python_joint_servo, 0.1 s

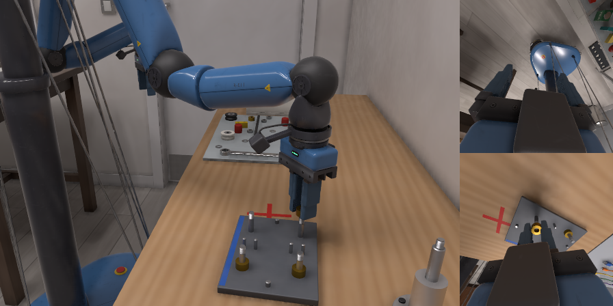R joints 67 25 77 0 -102 -67, 276 -679 72, 0 0 -100, 0 -100 0, 21. L joints 10 -24 134 0 -111 -10, 276 250 87, 0 0 -100, 0 -100 0, 94. Torso joints 777. Base. Camera -118 -1153 427, 43 82 -38, 89 -47 0
right.servo_j([1.170, 0.429, 1.350, -0.004, -1.778, -1.171])
right.gripper.move(0.021)
left.servo_j([0.173, -0.411, 2.341, 0.000, -1.930, -0.173])
left.gripper.move(0.094)
torso.move(0.777)
base.move(0.000, 0.000, 0.000)

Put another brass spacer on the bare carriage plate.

right.servo_j([1.170, 0.428, 1.340, -0.004, -1.768, -1.171])
right.gripper.move(0.000)
